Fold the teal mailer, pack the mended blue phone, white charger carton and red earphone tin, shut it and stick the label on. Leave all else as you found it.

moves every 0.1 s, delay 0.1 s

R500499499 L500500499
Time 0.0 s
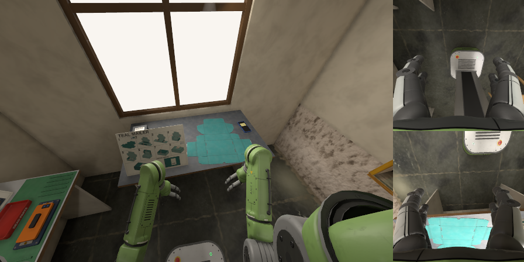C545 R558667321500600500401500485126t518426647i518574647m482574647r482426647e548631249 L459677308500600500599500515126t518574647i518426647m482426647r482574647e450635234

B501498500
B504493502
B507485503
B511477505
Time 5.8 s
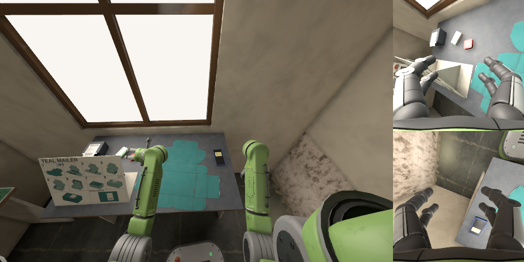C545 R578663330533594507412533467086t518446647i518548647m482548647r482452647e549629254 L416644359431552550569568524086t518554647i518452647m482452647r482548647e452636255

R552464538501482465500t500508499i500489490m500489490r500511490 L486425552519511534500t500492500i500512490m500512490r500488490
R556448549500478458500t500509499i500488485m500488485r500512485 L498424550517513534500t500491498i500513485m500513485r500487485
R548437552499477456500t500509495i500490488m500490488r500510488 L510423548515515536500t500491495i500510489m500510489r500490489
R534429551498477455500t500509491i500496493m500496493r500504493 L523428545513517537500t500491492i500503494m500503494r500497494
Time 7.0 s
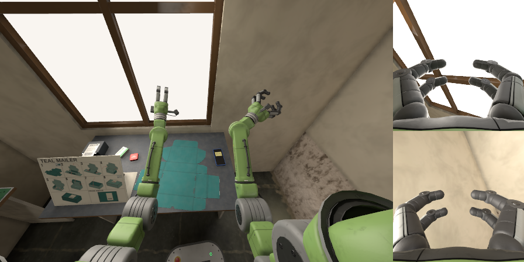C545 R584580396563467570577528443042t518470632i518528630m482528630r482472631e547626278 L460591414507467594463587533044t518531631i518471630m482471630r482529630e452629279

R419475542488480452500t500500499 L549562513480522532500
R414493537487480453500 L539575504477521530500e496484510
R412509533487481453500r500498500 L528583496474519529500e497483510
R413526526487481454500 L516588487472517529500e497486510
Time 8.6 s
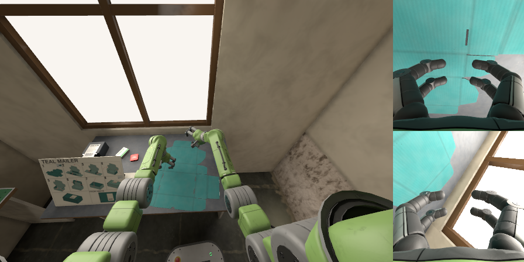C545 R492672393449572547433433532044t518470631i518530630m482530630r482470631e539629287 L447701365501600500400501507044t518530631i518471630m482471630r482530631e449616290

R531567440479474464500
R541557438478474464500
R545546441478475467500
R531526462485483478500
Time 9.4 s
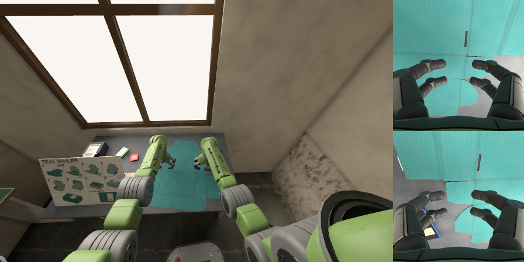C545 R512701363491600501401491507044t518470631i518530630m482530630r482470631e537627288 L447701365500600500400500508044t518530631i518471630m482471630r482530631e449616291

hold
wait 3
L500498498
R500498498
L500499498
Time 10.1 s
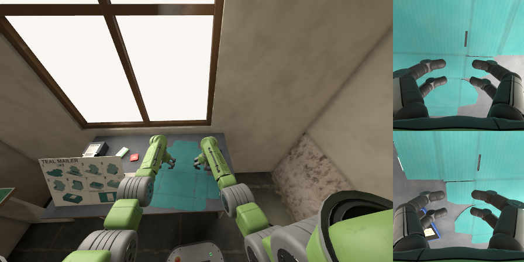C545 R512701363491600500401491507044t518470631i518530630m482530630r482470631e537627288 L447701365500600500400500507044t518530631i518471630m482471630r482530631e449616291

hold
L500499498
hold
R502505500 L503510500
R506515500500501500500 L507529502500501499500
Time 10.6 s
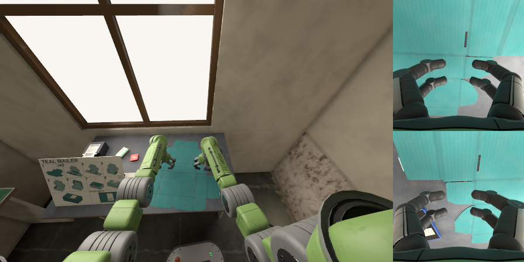C545 R512701363491600501401491507044t518470631i518530630m482530630r482470631e537627288 L447701365500600500400500507044t518530631i518471630m482471630r482530631e449616291

R507522500e501501503 L508536502e503507516
R506525501501501499500e501498503 L505529501e502507511
R503520499 L502516499
L500509496i500499501m500499501
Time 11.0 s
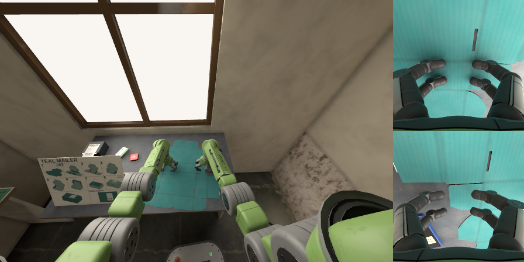C545 R514709363492600501401492509044t518470631i518530630m482530630r482470631e537626290 L450711367500600501400500508043t518530630i518471629m482471629r482529630e450616297

R500501500 L500509495
Li500498502
Lm500498502r500501502
hold
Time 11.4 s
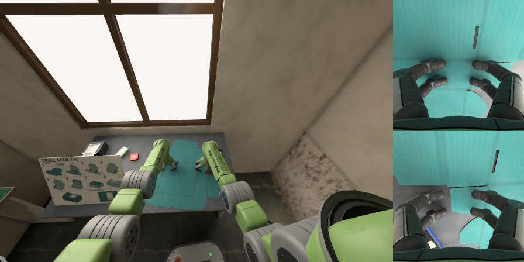C545 R514710364492600501401492509044t518470631i518530630m482530630r482470631e537626291 L450711368500600501400500508043t518530630i518471629m482471629r482529629e450616298

R499500500 Lt500500502i500497503r500502502
R499500501 Lm500497502
Lm500497503r500502503
Li500497503
Lt500501502r500503503
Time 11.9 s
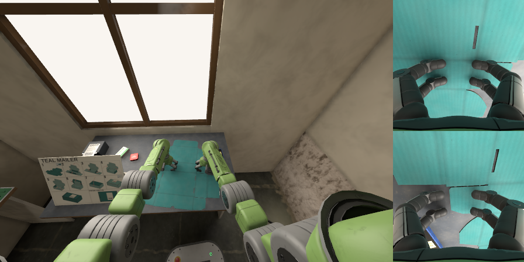C545 R514710364492600501401492509044t518470631i518530630m482530630r482470631e537626292 L449711368500600501400500508043t518530630i518471630m482471630r482529630e450616298

Li500496503
R499501500 Lt500501502
R499505500 Li500496503m500496502
R498509500 Lr500504502
R499507501 Lm500496503r500504503
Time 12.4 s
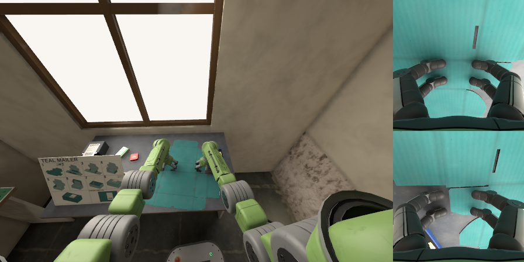C545 R514711365492600501401492509044t518470630i518530630m482530630r482470630e537626293 L449711368500600501400500508043t518529630i518471630m482471630r482529630e450616298

R499504500 Li500495504
R497503500 Lm500495503r500505503
R494503500
R492503500r500500501
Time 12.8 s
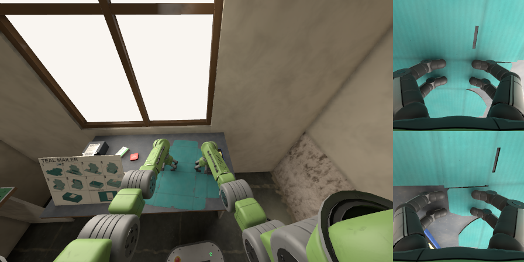C545 R513711365492600501401492508044t518470630i518530630m482530630r482470630e536626293 L449711368500600501400500508043t518530631i518471630m482471631r482529631e449616299

R492502500500500502500 Li500494503
R494501500500500509500 Lt500502501
R495499499501500515500t500502501r500501501 Lm500494502r500506502
R496500499501500511500i500497499m500497499r500504499 Li500493503
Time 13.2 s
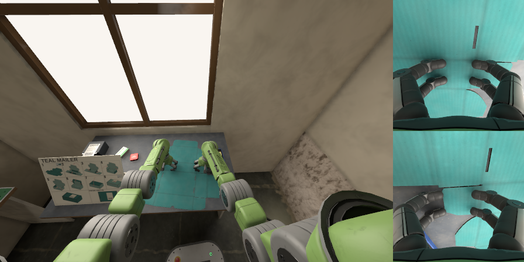C545 R510710365480598502402480508047t518466631i518530630m482530630r482467631e537626292 L449711368500600501400500508043t518530631i518471630m482471631r482530631e449616299

Rt500505499i500494498m500494498r500508498
R496503499500500502500 Lm500494502
R495502500500500503500r500507498 Li500492503
R495499500501500506500 Lt500501502
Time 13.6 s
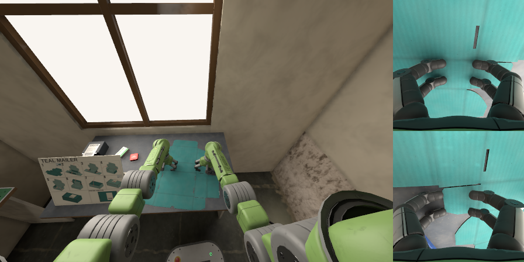C545 R510710365477597502403477508041t518467630i518524629m482524629r482468630e538627292 L449711368500600501400500508044t518531631i518471630m482469630r482530630e449616298

R494497500501500509500
R495497500501500508500 Lt500500502i500492504
R495497500i500501501m500501501r500506499 L500510494499500500500
R494495500500500503500t500504500r500505499
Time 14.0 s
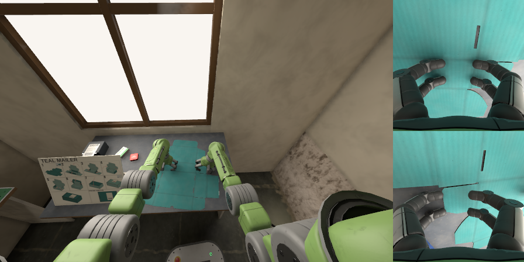C545 R510709365470595503405470508041t518467631i518524629m482524629r482468630e540627290 L449711368500600501400500509045t519531631i518470630m482469631r482531631e449616298

R493491500500500504500t500503500i500502501m500502501 Lm500497502r500503502
R490487500r500505499 Lt500499501
R487483501
R482480501t500505498r500507498 Lr500502502
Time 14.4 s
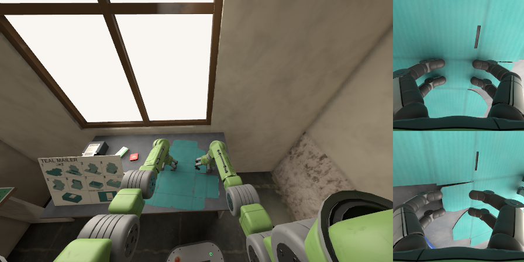C545 R507704365467594503406467508041t518469631i518526630m482526630r482470630e540626289 L449711368500600501400500509046t519530631i518469631m482468631r482531631e449616298

R481479502t500501500i500504501m500504501r500500501 Li500494503m500498502r500501502
R477482502500500501500 Li500495503m500499502
R474487503r500498501 Lt499500500
R474493502 Li500496503m500500502
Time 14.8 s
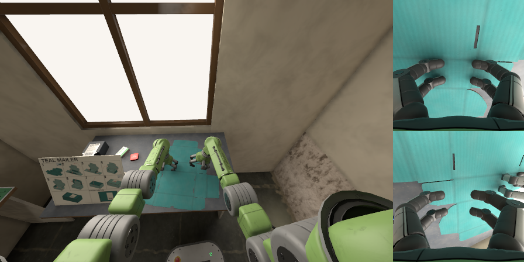C545 R497696366466594503406466508043t518470631i518529630m482529630r482470631e537624290 L449711368501600501400500509045t518530631i518468631m482468631r482531631e449616298

R476499502
R479509502 Li500496503m500500501r500501501
R481518502 Lm500500501
R484523502 Li500496503m500501501r500500501
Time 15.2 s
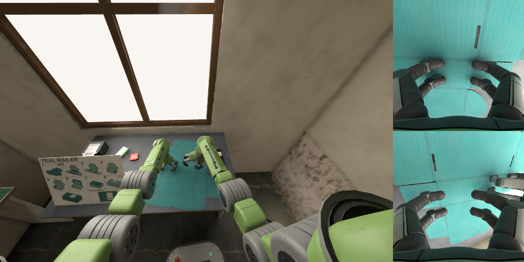C545 R488701366466594503406466508044t518470631i518530631m482530631r482470631e533623293 L450711368501600501400501509045t518530631i518469631m482468631r482532631e450616298

R487522502
R491517501
R495510500 Lt501500500i500497503m500502501r500499501
R498505500
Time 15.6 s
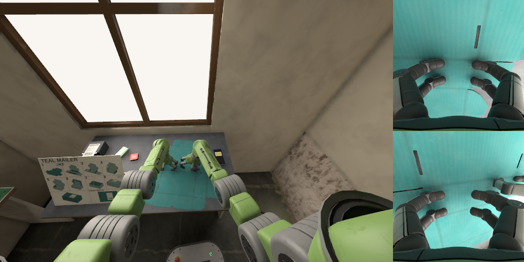C545 R485707367466594503406466508044t518470631i518530631m482530631r482470631e531624296 L450711368501600501400501509045t518530631i518469631m482469631r482532631e450616298

R501501500
R506493499e504506495 Lr500498501e501501501
R512486499 Lm500502501
R518486498 Lt500501500r500497501
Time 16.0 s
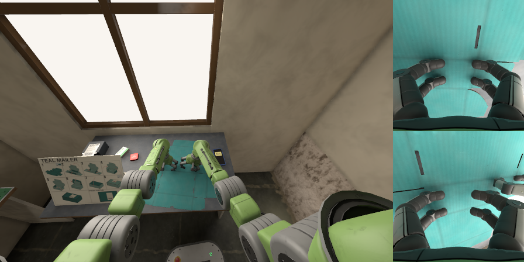C545 R488703366466594504406466508044t518470631i518530631m482530631r482470631e532625294 L450711368501600501400501509045t519530631i518469631m482469631r482532631e450616298

R520489498 Lm500503500
R514494499
Lr500497501
Li500497502
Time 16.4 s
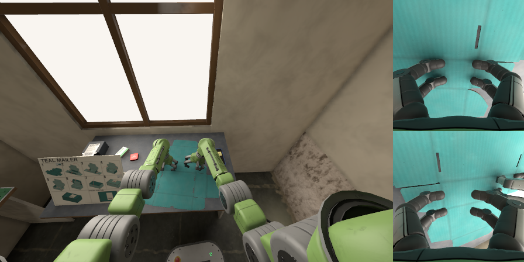C545 R493701366466594503406466508044t518470631i518530631m482530631r482470631e535626292 L449711368501600501400501509045t519530630i518469630m482471631r482531630e449615298

Lr500496501
R501501499500500498500 L500508494i500498503
R505504497499500493500 L501497494
R509506492499500488500 L501486491e501507485
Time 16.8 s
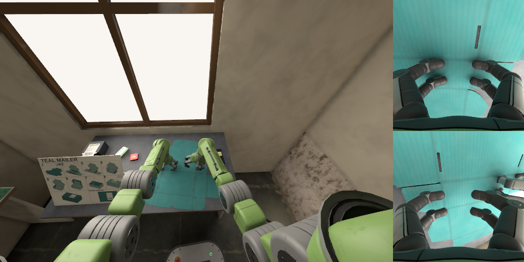C545 R495702365472596502404472508044t518470631i518530631m482530631r482470631e535625291 L450710366501600500400501508047t519530631i518468632m482472631r482528631e450616296

R507505479499500488500 L499485478m500499500r500500501
R503503464500500491500 L497491460i500502499r500502500
R501503454500500493500e504515465 L496497447t500499500i500503498r500502499
R502502452500500495500 L496497447m500499500
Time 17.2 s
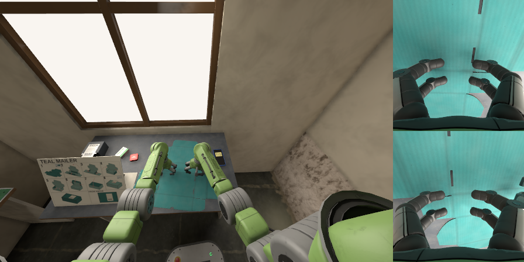C545 R496705352484599502402484508044t518470631i518530631m482530631r482470631e535630279 L449708352500600501400500509046t519530631i518469632m482471631r482529631e450625277

R507503454499500496500 L495500449
R512504456 L496502450
R515503458499500498500 L496501451i500500499
R516503457499500498500 L496501451e500510452
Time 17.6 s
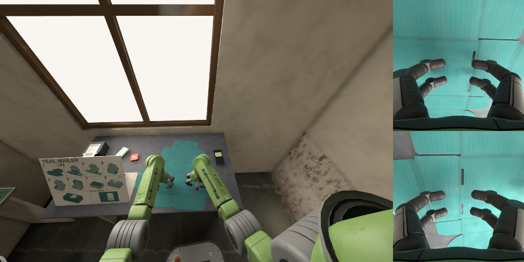C545 R502706331489599502401489509044t518470631i518530631m482530631r482470631e541634263 L447708329500600501400500508044t519530631i518470631m482470631r482530630e450630256

R516502456499500498500 L496505453
R515502457 L497510458
R514509461499500499500 L498515473
R512516468499500498500 L499517490
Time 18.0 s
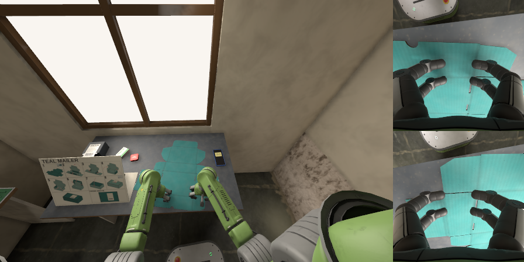C545 R508708316490600502401490509044t518470631i518530631m482530631r482470631e548634248 L446712316500600500400500508044t519530631i518470630m482470631r482530630e450634241

R507513481 L500512500
L500509499t500501501i500500501
R500501500
Li500500502
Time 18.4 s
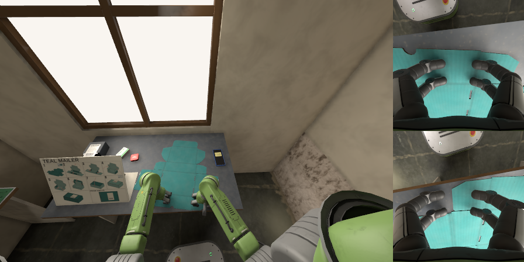C545 R509711311492600501401492509044t518470631i518530631m482530631r482470631e550634244 L446713317500600501400500509043t519530630i518470629m482470629r482530629e449634242

R499501501 Lm500499502r500501502
R497505501500500500500 Li500500503
R494510501 Lt500501502
R495508501
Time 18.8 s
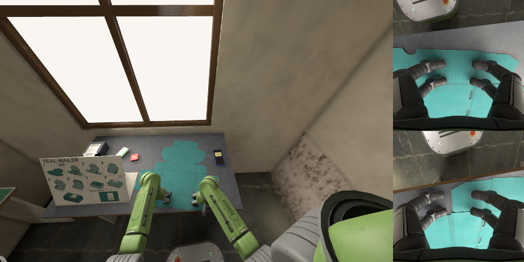C545 R508713312492600501401492509043t518470630i518530631m482530631r482470630e549635245 L446713317500600501400500509043t519530630i518471630m482471630r482530630e449634242

R497505501 Li500499503m500498502r500501502
R496504500 Lm500498503r500501503
R494504501
R492504501
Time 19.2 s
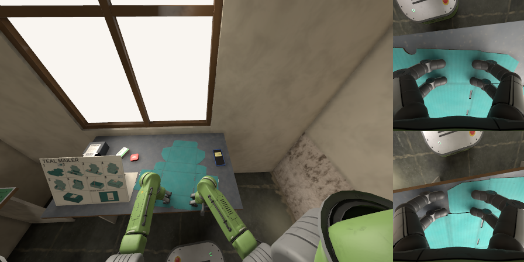C545 R506713312492600501401492509043t518470630i518530630m482530631r482470630e549635247 L446713317500600501400500509043t519530630i518471630m482471630r482530630e449634242

R491503501 Lt499501502i500498503
Lm500497502
R496504501r500501501
Rt500502501
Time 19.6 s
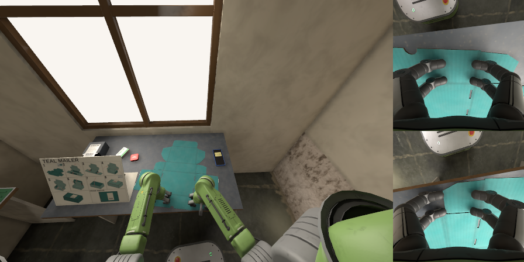C545 R505713312493600501401493509046t518468630i518530630m482530631r482468630e548635247 L445713317500600501400500508043t518529631i518471630m482471631r482530631e449634242

Rt500503501
R497504501500501502500r500503501 Lt500502501i500497503m500496502r500502502
R496502501500501508500t500504501
R496500501501500515500
R495500501501500513500t500505501r500504501
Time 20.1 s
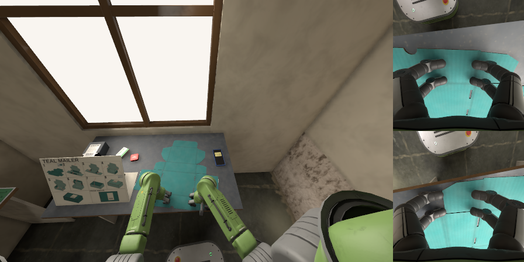C545 R505712312481598502402481509046t518467631i518530630m482530631r482468631e549635245 L445713317500600501400500509043t518530631i518471630m482471630r482530631e449634242

Rt500506501 Lt501502501
Rt500507500r500505500 Li500496503m500495502
Rr500506500
R495501501501501506500t500508500 Li500495503
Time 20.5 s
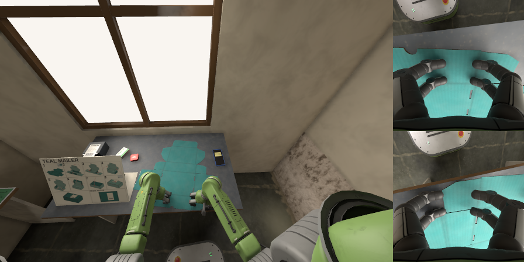C545 R504711312479598502403478508046t518467632i518530630m482530631r482468632e550635243 L445713317500600501400500509043t519531631i518471630m482471630r482530631e449634242

R494498501501501510500t500508499
R494498502501501509500t500508499r500506499 Lm500495502
Rt500508498 Lt500500501i500494503
R493497502501500504500t500509498r500507498 Li500499501m500501500r500498500
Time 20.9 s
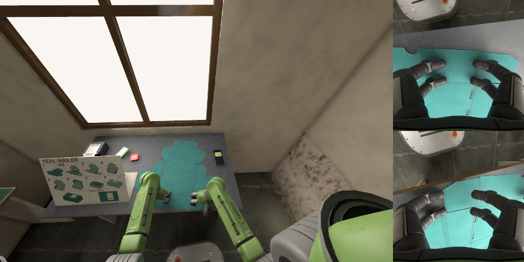C545 R504710312470595503405470509045t518468632i518530630m482530631r482468632e550635240 L445713317500600501400500509044t519531631i518472630m482470630r482531631e449634242

R492493502501500505500t500509497 Lt500497500i500504499m500505499r500494499
R493493503 Lt500496499i500505498m500507498r500492498
Rt500508497r500506498 Li500503499m500504499r500494499
Rt500507497 Li500499500m500500501r500499500
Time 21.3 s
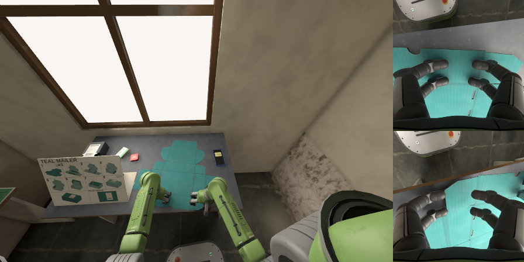C545 R504709311467594503406467508042t518471631i518530630m482530631r482472631e551634239 L445713317499600501400499509037t519529629i518476628m482476628r482524629e449634242

Rr500504498 Li500497501m500498501r500502501
Rt500506498r500503499 Lt500499502i500496502m500497502r500503502
Rt500505498 Lt500500502m500496502
Rr500502499 Lt500501502i500496502r500504502
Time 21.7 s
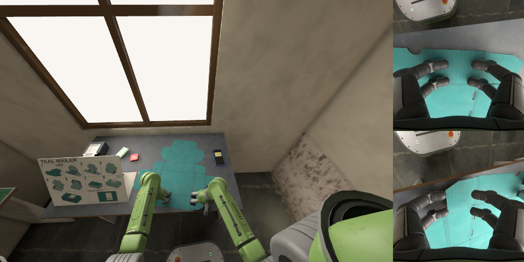C545 R504709311467594503406467508041t518472630i518530630m482530631r482472630e551634239 L445713317499600501400499509037t519528629i518475628m482475628r482525629e449634242

R492492502500501501500t500504499r500501500 Li500496502m500496502
R486483502 Lm500496502
R480478503500501501500t500503499 Li500496502
R475477503r500501500
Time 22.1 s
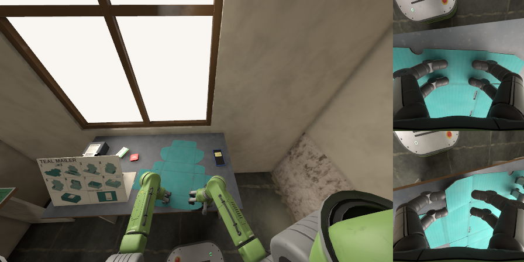C545 R499701312467594504406467509043t518471630i518530630m482530631r482471630e551633240 L445713317499600501400499509040t519530629i518474629m482474629r482528629e449634242

R470482504r500501500 Lr500501501
R465489504t500504500r500501501
R466498504t500502502r500499503
R470506504t500500504r500496505 Lm500497501
